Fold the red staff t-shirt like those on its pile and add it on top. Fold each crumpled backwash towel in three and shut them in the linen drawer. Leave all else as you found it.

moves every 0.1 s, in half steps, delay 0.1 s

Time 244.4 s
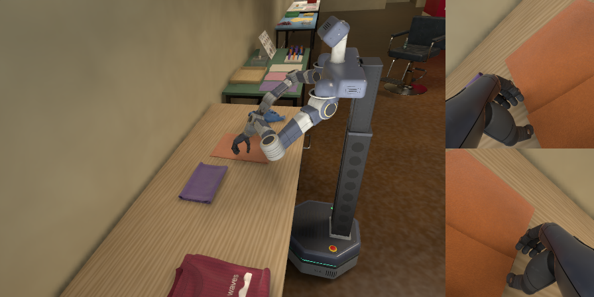C533 R534731658509599497407510536043t515518625i521576625m504576625r488576621l473578609e606667710 L511731597510599496593489464044t515483625i521424625m504424625r487423622l473422609e542673511

R506498499 L507498498
R522498494502500504500 L526498495501498506500
R541498488504498508500 L548498493503498510500e512508487
R552496484503498510500 L558496493504498511500
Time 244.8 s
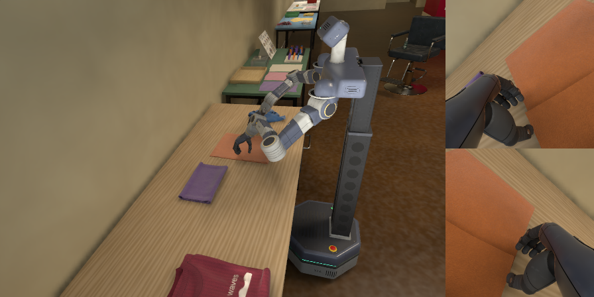C533 R537731657508600497407508536043t515518625i521576625m504576625r488576621l473578609e607667710 L514731596507600497593492465044t515483625i521424625m504424625r487423622l473422609e543674510

R551496485503498510500 L559496491503498510500
R550498487504498511500 L557498490503498510500
R551500485504498511500e526508505 L557500490503498510500
R557506480504498511500e526512502 L562508484504498511500
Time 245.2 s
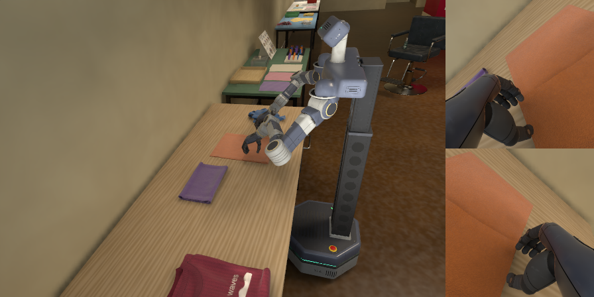C533 R548731654499600500406499534043t515518625i521576625m504576625r488576621l473578609e615670712 L526731595499600500594501466044t515483625i521424625m504424625r487423622l473422609e547677507

R565514476504500511500e527522497 L567514477504500511500
R571518475504500511500 L571516475503500512500
R565516476504500511500 L565516476503500512500e521512486
R539510484502500507500 L540510487
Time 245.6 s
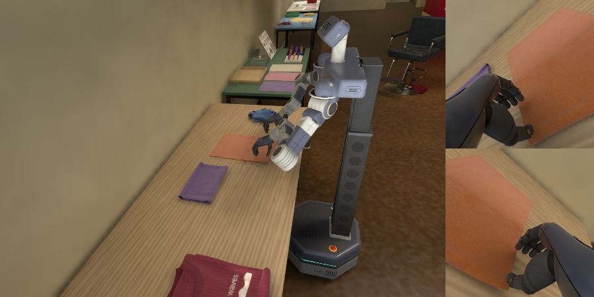C533 R562734650491599503406490534043t515518625i521576625m504576625r488576621l473578609e621674711 L540734590490599503594510467044t515483625i521424625m504424625r487423622l473422609e554682502

R514504495 L512504497
L500502500500500500500
hold
hold
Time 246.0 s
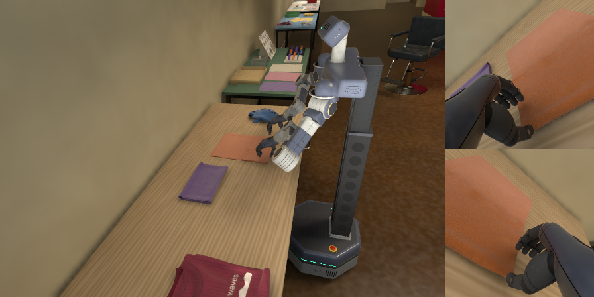C533 R565735648489599504407488534043t515518625i521576625m504576625r488576621l473578609e623676711 L543735589488599504593513467044t515483625i521424625m504424625r487423622l473422609e555683502

hold
hold
R501514498 L502514497
R500528497 L502528497
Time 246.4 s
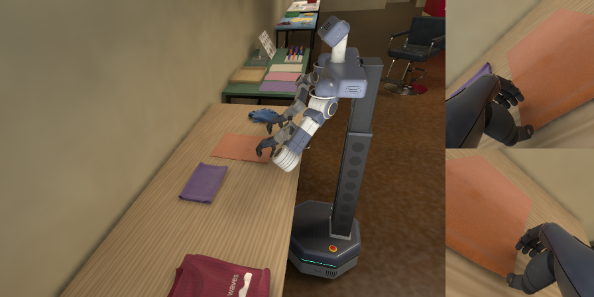C533 R565735648489599504407488533043t515518625i521576625m504576625r488576621l473578609e622676711 L543735589488599504593513467044t515483625i521424625m504424625r487423622l473422609e555683501

R500534497 L502534497
R500532497 L504532495
R502524497 L502524497
R501514498 L501514498
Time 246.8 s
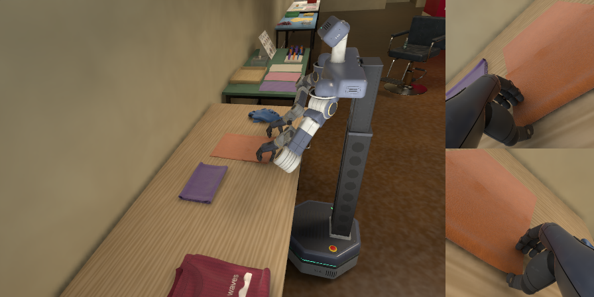C533 R564742648489599504407488534043t515518625i521576625m504576625r488576621l473578609e623679709 L543742588488599504594512467044t515483625i521424625m504424625r487423622l473422609e556684501

R501510498 L501510498
R501510498 L501510498
L501512498
R502510501
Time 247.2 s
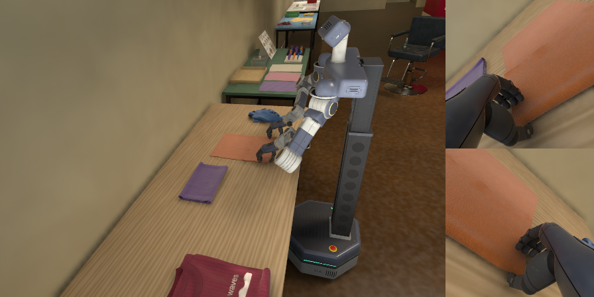C533 R564743648489599504407488534043t514519624i521576625m504577625r488576621l473578609e623679709 L544743588488599505593513467043t515482624i521424625m504424625r487423622l473422609e557684501

Rt502498500
R500510500502500501500
Rt502497500m500499500
Ri501500500 Lt500502500
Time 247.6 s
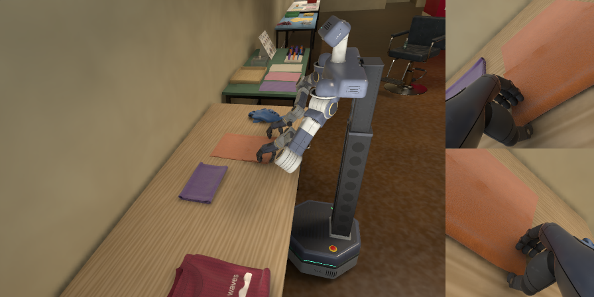C533 R564743648489599504406488533043t514518624i521576625m504576625r488576621l473578609e623679709 L544743588489599504594512467043t515482624i521424625m504424625r487423622l473422609e557684501

Rt502502501i500496500m500496500r500496500l500497500 Lt500496500i500504500m500504500r500505500l500503500
R499510502t501510501i500488500m500488500r500488500l500489500 L497510500t500488500i500512500m500512500r500512500l500511500
R496510502t501511501i500488500l500489500 L494510501t500489500m500512500r500512500
R494510505t501511500i500488500m500488500r500490500l500489500 L492510501t501488500i500512500m500512500l500511500
R490512507t502512500m500495500l500495500 L492510501t501495500i500506500m500506500r500505500l500505500
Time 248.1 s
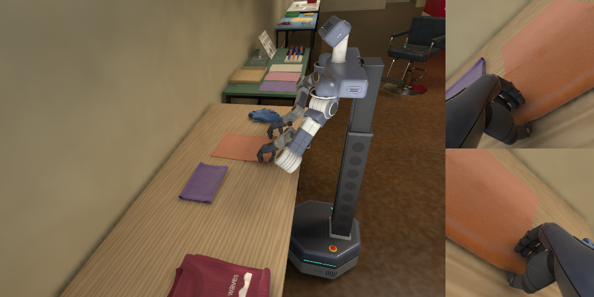C533 R564743647489599504406488533033t513520625i521568626m504567625r488567621l473569609e622679709 L544743589489599504593512467030t514477625i521432626m504432626r487433622l472431610e557684501

R491510506t501507499m500496500l500497500 L492510501t500496500i500505500m500504500l500504500
R494510505t501506499 L494510501t500496500m500502500
R494510505t501506498i500496499m500499500r500493500l500493500 L494510501t500496499i500503499r500504500l500504500
R494510505t501513497i500493498m500498499l500493500e493498500 L492510501t501488497i500507498m500503499r500507500l500506500
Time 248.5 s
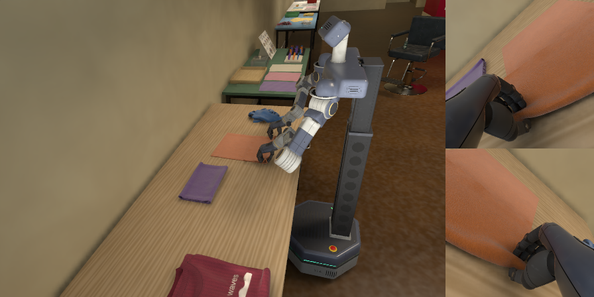C533 R563743648488599504406488533018t514528625i521561626m504561625r488562621l473564609e622679709 L542743589488599505593513467019t515473625i521439626m504438625r487438622l472436610e556684501

R494508505t502518495i500490497m500496499 L492510501t502481494i500510497m500505498l500506500
R494508505t501517495 L494508501
Rt501514496r500498500l500499500 Lt501487496
Rt501512496i499495498l500498500 Lt500489497i499505499m500501501r500501500
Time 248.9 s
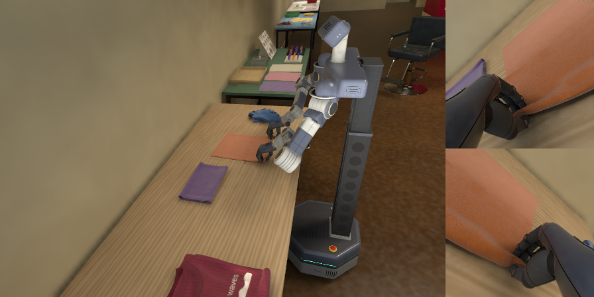C533 R561744648488599504407487533009t516533624i521557624m504557624r488556621l473557609e621679709 L541744589488599505593513467007t516466623i521444624m504443623r487445622l472443610e556684502

Rt500508497i499496499r500498500 Lt500491497i499504499m500500501l500501500
Rt500506499i500497500m500500501 L498508499t500493498i500503499r500501500
Rt500504499i500498500 Lt500495499i500502500m500500501r500502500l500502500
Rt501510498i500496499m500499500 Lt501490497i500505499m500501501
Rt501517494i499492497m500497499r500499500l500499500 Lt501484495i500507498m500503500
R498508503t501519494i499491497 L498508499i500508497
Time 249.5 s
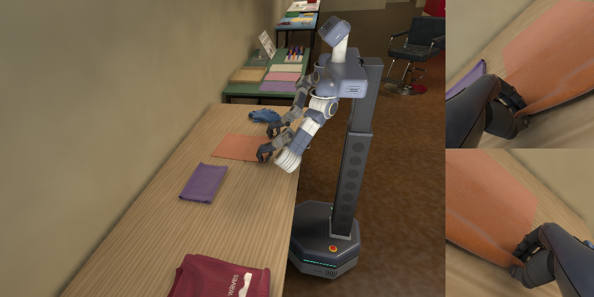C533 R561744649488599504407487533010t516532624i521556625m504557624r488553621l473555609e621679709 L541744590488599505593513467007t516466624i521445625m504444624r487447622l472445610e556684502

Lt501483494l500501500
Rm500497499 Li499508497m500503499r500501500
Rt501518494i500491497m500496499r500499500l500499500
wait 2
R494486505500500497500t501519494m501496499 L492486501498498496500m501503500
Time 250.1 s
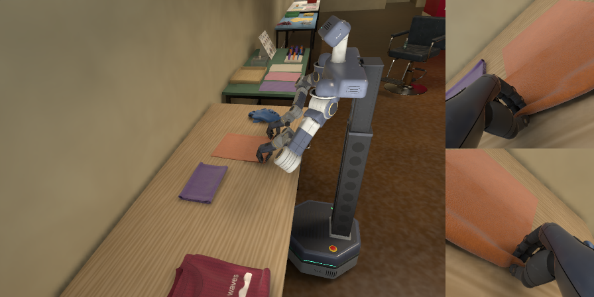C533 R561744649488599504407487533008t516533624i521556625m504556624r488552621l472554609e621679709 L540744590488599505593513467005t516465624i521445624m504445623r487448622l472446610e556684502

R488466509499500494500i500491497 L488466503e485486504
R485452506i500489496r500499500l500499500 L484452505498500496500t501483494
R486450505498500496500t500516494m500494498 L484448505498500496500i500509497r500501500l500501500
R485454506498500496500 L484454505498500496500m500503499
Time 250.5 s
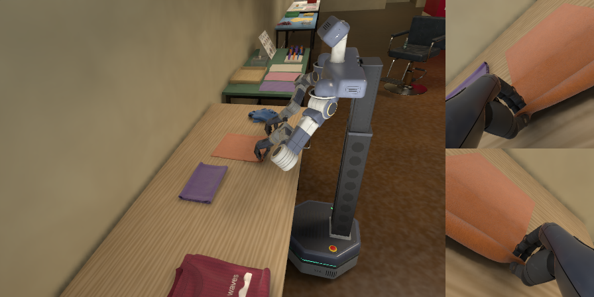C533 R558736650491600503406490533005t517537624i522557625m504557625r488551621l472553609e620676710 L537736591491600503594510467005t516465623i521445625m504445624r487448622l472446610e554682502

R481458508500500497500r500499500l500499500e484474508 L480458507498500496500
R477460508500500497500i498488496 L476462509498500496500m500504499
R476462509499500494500t500517494 L473464510500500497500
R474466511 L473464510500502497500t501483494
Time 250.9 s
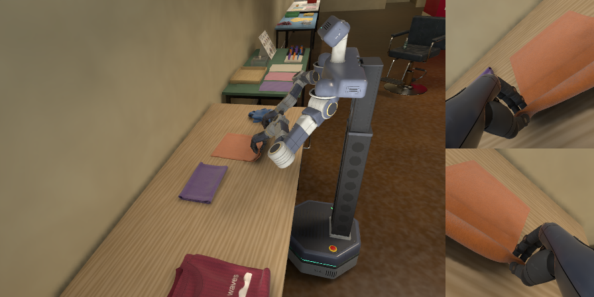C533 R554727652494600502406493534005t517536624i521556626m504556625r488550621l472552609e618671712 L532727592494600502594506467005t516465624i522445625m504445625r487449622l472447610e550679504

R472468511498500496500r500499500l500499500 L472466511498502496500i499510497r500501500l500501500e476476509
R470468513m501494498 L472468511498500496500
R469468512500502497500i500488496 L469468512498500496500
R469470512498502496500 L466470512t501482493i499510496m500504498
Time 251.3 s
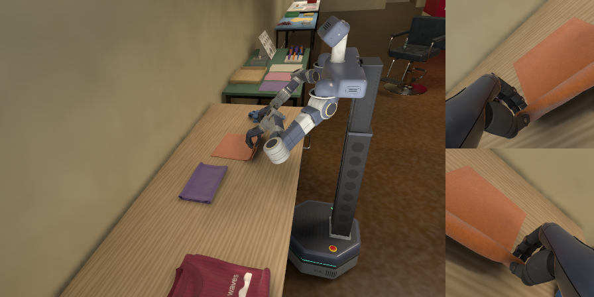C533 R547720654497600501406497534005t517536624i521556626m504556625r488549622l472551609e615667713 L526720595497600501594503466005t516465624i521445625m504445625r487450622l472448610e546675506

R466472512498500496500t500518493e480472503 L463472513501500496500r500501500
R465474514498500496500i498488495r500499500l500499500e478474499 L463474513499500494500
R464474515m500494497e481480498 L462474514t501481494
R461476516500500497500 L459478515500500497500
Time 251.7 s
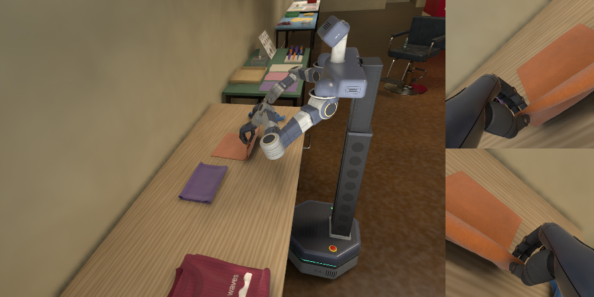C533 R539714657501600500406501534005t517536624i521555626m504555626r488549622l472551609e610662713 L517714598501600500594499466004t516465624i521446625m504446624r487451622l472448610e542671510

R458480516498500496500t500519493 L458482516500500497500
R456484515498500496500 L455482517498502496500i499511496l501501500e482478521
R457486518500500497500 L455486517m500505498e482476521
R457496518500500497500 L455494517500500497500
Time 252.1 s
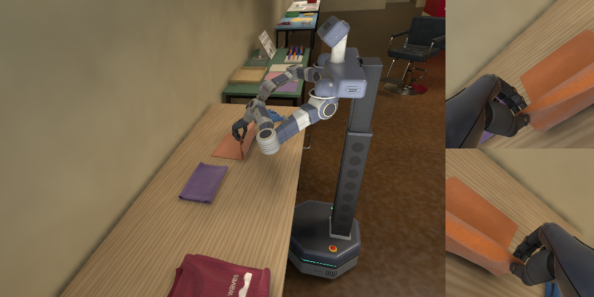C533 R529710661504600499406504534004t517536624i520555626m504555625r488548621l472550609e606658712 L507710602504600498594496465004t517464624i522445625m504445625r487451622l472448610e538667514

R457506518498502496500 L456504515500500497500t500481493r500501500
R458508516 L456510515498500496500l500501500
R458510516500500497500e476494489 L455512517498500496500
R461514516498500496500 L459514515500500497500
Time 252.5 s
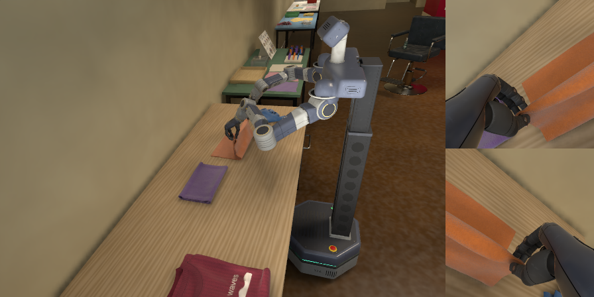C533 R520711665506600498407507535004t517536624i520555626m504555625r488548621l472550609e601658710 L498711606507600497593492465004t517465624i522445625m504446625r487452622l473449610e535665519

R464518515 L462518514500500497500
R465520514500502497500i500488496 L463520513500500497500
R465520514500500497500 L463520513500500497500e493496527
R468522513500500497500 L467522511500500497500
